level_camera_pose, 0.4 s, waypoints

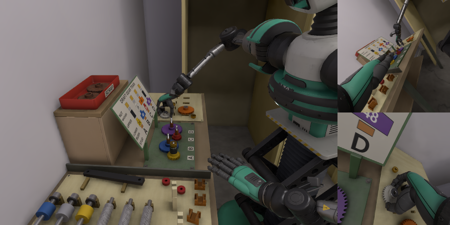R -37 532 988, -1 100 0, -89 -1 46, 46, tips 15 13 124, 24 75 125, 6 74 125, -10 40 60, -21 40 54. L 178 497 445, -23 88 41, 46 47 -75, 30, tips 55 -104 74, 27 -144 97, 4 -153 102, -17 -145 98, -40 -122 85. Base. Camera 547, -2 47 88, 100 3 0
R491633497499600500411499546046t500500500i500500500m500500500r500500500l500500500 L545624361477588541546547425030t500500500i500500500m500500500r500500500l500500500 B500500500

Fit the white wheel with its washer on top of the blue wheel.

R491632497499600500411499545032t501518497i499491499m500491498r500501497l500500498 L544624361477588541546547425029t500500499i501501500m500501500 B500499500
